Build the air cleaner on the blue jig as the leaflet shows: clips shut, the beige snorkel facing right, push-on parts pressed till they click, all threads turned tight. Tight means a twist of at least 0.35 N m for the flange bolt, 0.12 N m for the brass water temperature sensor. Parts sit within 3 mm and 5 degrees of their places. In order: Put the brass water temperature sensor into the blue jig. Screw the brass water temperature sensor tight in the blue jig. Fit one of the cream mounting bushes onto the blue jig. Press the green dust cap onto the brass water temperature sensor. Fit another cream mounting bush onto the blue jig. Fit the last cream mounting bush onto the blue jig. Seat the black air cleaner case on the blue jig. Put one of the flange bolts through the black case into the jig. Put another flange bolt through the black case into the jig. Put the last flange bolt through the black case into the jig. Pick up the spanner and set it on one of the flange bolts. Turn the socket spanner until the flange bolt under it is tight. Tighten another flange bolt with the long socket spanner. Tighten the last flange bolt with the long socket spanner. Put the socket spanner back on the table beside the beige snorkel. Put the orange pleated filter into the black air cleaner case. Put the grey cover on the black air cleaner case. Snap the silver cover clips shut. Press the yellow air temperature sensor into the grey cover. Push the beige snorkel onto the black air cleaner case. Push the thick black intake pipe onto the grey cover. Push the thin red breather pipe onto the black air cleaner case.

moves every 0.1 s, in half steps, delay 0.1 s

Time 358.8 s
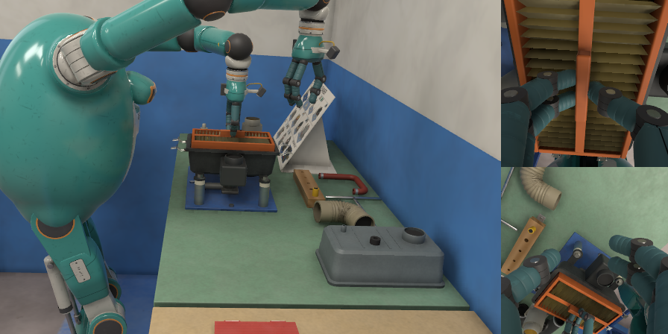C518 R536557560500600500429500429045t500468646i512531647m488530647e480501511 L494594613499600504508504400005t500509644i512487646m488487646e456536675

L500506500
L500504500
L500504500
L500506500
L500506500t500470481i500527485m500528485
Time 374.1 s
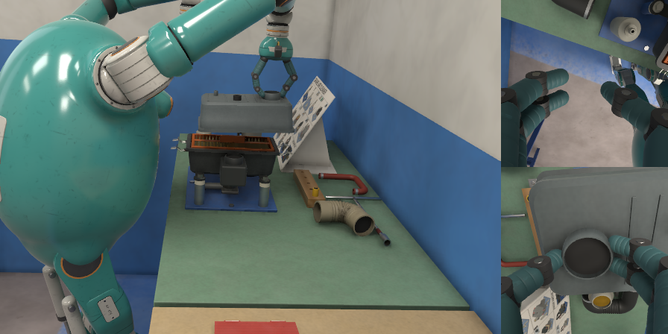C518 R518564608500600500400500492039t500473644i512529646m488529646e512493535 L453557668497600504535504406030t500524646i512477646m488477646e385518683

R479538522
R495512506
hold
hold
R500518497502500507500
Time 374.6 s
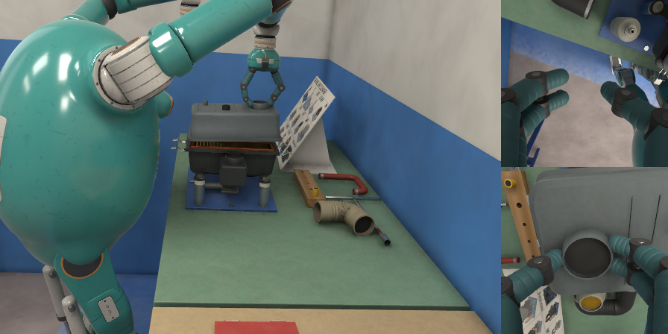C518 R512572615500600500400500492039t500473644i512529646m488529646e511496542 L453557667497600504535504406030t500524646i512477646m488477646e385517683

R500534497500502511500
R501526496
R500506500
hold
hold
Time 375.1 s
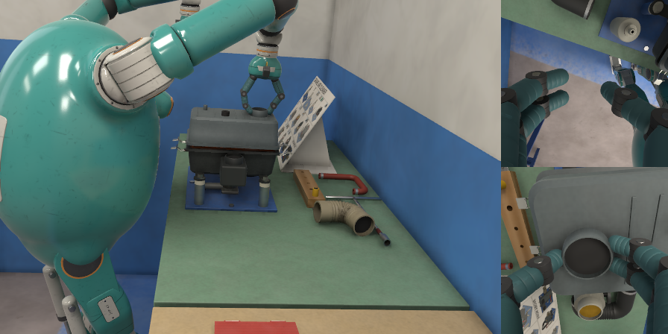C518 R512577614496600501400496493039t500473644i512529646m488529646e513500542 L454557668497600504535504406030t500524646i512477646m488477646e385517683

hold
R501502499
hold
R500504500
R500504500
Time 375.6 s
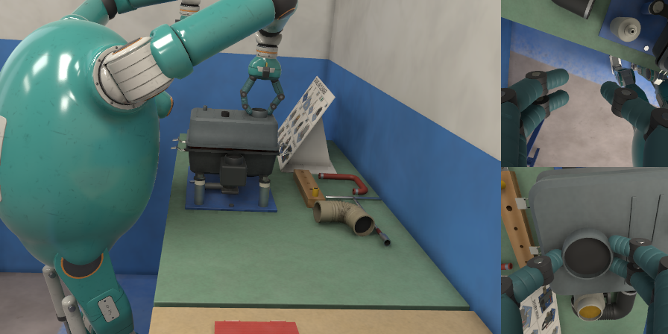C518 R512577614496600501400496493039t500473644i512529646m488529646e513500542 L453557668497600504535504406030t500524646i512477646m488477646e385517683

R500504500
R499504499
R499504499
R500502500
hold
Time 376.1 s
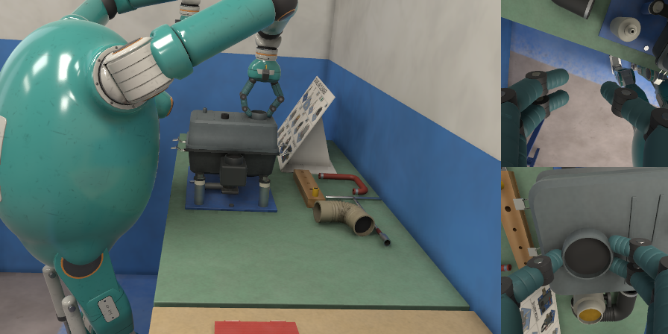C518 R512579614496600501400496493039t500473644i512529646m488529646e513500542 L453557668497600504535504406030t500524646i512477646m488477646e385517683

R500500500
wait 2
R500502500t500519494i500483495m500482495
Rt500501500i500499500m500499500
Rt500499500i500501500m500501500
Rt500498500i500502500m500502500
Rt500497500i500503500m500503500
Rt500492500i500507500m500507500
Rt500490501i500507500m500507500
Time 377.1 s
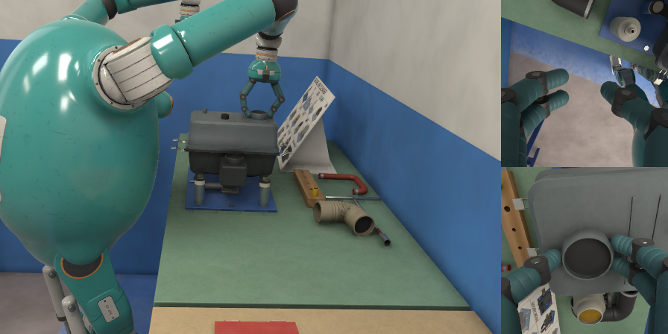C518 R512579614495600501400495493046t500470645i512532646m488533647e513501542 L453557668497600504535504406030t500524646i512477646m488477646e385518683

Rt500492501i500504500m500504500
hold
hold
Rt500501500
Rt500501500
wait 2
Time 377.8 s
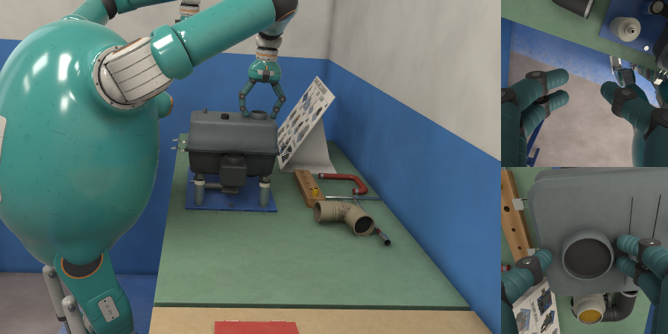C518 R512579614495600501400495493060t500461645i512538646m488538647e513501542 L453557668497600504535504406030t500524646i512477646m488477646e385517683

R503464491
R508432477
R518438446
R529464414
R537474397
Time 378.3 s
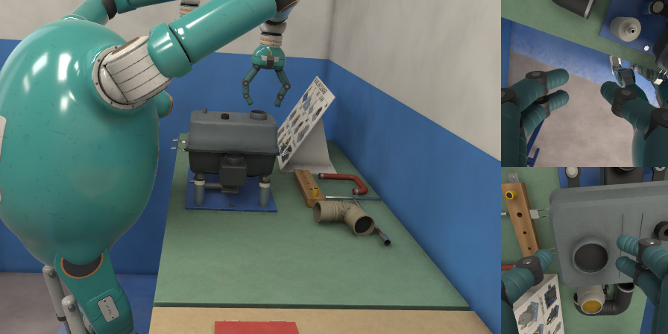C518 R515568606495600501400495493060t500461646i512538646m488538647e513496535 L453557668497600504535504406030t500524646i512477646m488477646e385517683

R537476397e510482402
R535476398
R532474399
R534476397
R537476397
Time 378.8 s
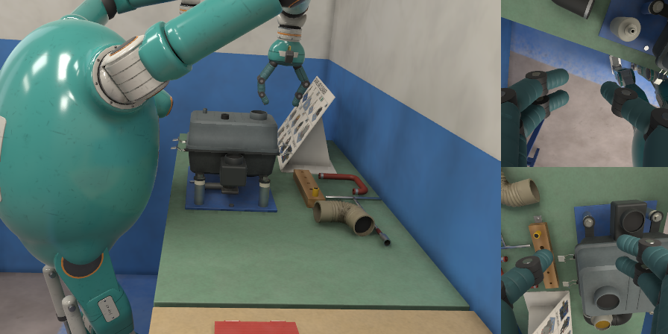C518 R524561578495600501400495493060t500461646i512538646m488538647e516492507 L453557668497600503535504406030t500524646i512477646m488477646e385517683

R538476398
R534476406
R519486441
R507496481
hold
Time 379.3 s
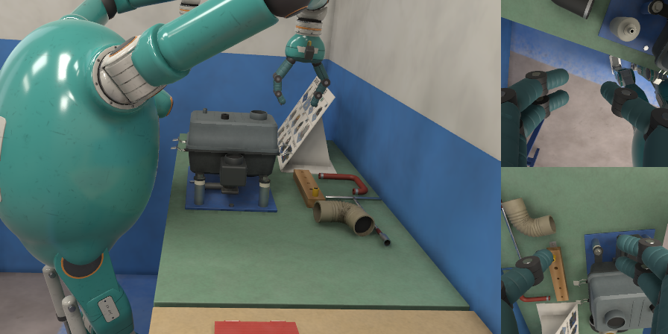C518 R532556556495600501400495493060t500461646i512538646m488538647e514496484 L453557667497600504535504406030t500524646i512477646m488477646e385517683

R500500503
hold
hold
B499500503
B497500513
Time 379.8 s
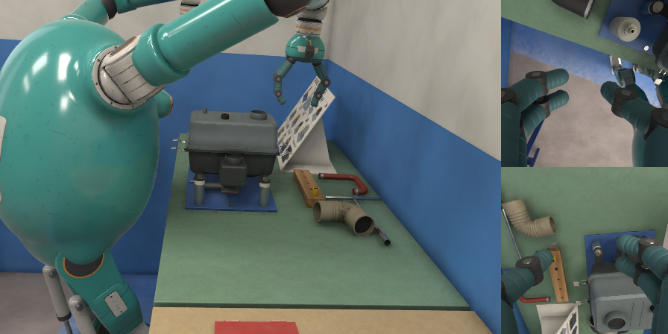C518 R532556556495600501400495493060t500461646i512538646m488538647e514496484 L453557667497600504535504406030t500524646i512477646m488477646e385517683

B494498528
B491497542
B488496554
B486495563
B485494569
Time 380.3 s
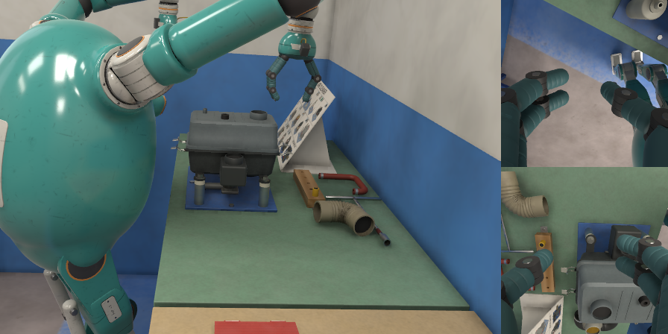C518 R528556568495600500402495481060t500461646i512538646m488538647e519496494 L437557669497600503546504411030t500524646i512477646m488477646e367517675

B485494571
B485494572
B485495569
B487495563
B489496554
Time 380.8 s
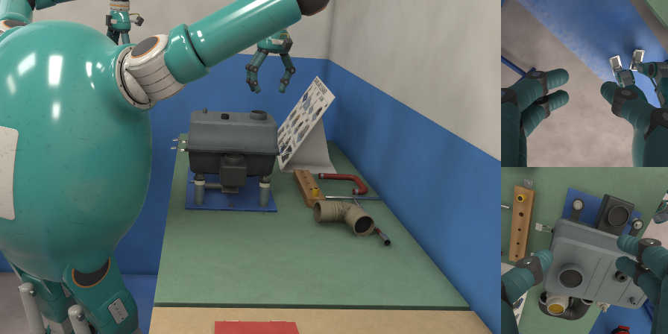C518 R516556590495600499410495456060t500461646i512538646m488538647e527496517 L401557664496600502568504426030t500524646i512477646m488477646e332517652

B491497541
B494498529
B497499514
hold
hold
